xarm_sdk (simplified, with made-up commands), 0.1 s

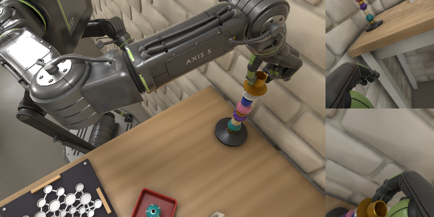R 620 -238 1164, -1 -2 -100, 87 50 -2, 23, tips 15 27 124, 24 65 125, 6 65 125, -10 40 62, -21 39 56. L 288 -8 862, 16 -28 -95, -87 41 -27, 96, tips 15 12 123, 21 -106 124, 4 -106 125, -13 -107 122, -28 -104 102. Base. Camera 434 -613 1553, -6 56 -83, 99 11 1
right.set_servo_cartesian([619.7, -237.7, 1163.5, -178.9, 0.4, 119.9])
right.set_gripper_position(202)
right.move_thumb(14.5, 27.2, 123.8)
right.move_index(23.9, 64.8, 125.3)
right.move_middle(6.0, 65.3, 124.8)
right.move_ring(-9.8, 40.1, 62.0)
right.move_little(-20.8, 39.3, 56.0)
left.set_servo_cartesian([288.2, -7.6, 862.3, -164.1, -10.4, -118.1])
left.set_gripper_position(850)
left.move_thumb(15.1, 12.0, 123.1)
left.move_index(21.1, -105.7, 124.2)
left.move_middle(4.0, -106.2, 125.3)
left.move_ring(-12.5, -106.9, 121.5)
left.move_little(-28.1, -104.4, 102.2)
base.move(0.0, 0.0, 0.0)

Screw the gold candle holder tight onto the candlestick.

right.set_servo_cartesian([620.4, -238.1, 1163.1, -179.5, 0.6, 95.9])
right.set_gripper_position(68)
right.move_thumb(16.0, 37.4, 121.5)
right.move_index(22.8, 57.5, 123.5)
right.move_middle(6.5, 59.3, 123.0)
right.move_ring(-9.8, 40.1, 59.0)
right.move_little(-20.8, 39.2, 54.7)
left.set_servo_cartesian([288.5, -7.3, 862.2, -164.1, -10.4, -118.1])
base.move(0.0, 0.1, 0.0)
